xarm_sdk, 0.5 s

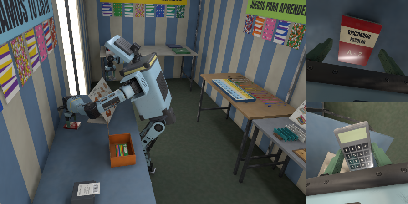R 478 -373 198, -1 0 -100, -62 -78 0, 65. L 561 314 35, -1 0 -100, 10 -99 0, 110. Base. Camera -361 1680 1041, 16 -87 -46, -98 -20 4
right.set_servo_cartesian([477.9, -372.7, 197.7, 179.7, 0.6, -38.4])
right.set_gripper_position(504)
left.set_servo_cartesian([561.5, 314.5, 35.4, -179.7, 0.4, 5.9])
left.set_gripper_position(850)
base.move(0.0, 0.0, 0.0)

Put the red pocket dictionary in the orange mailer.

right.set_servo_cartesian([477.8, -372.8, 197.6, 179.7, 0.6, -38.4])
right.set_gripper_position(436)
left.set_servo_cartesian([560.9, 314.3, 15.2, -179.6, 0.3, 5.7])
base.move(0.0, -0.1, 0.0)
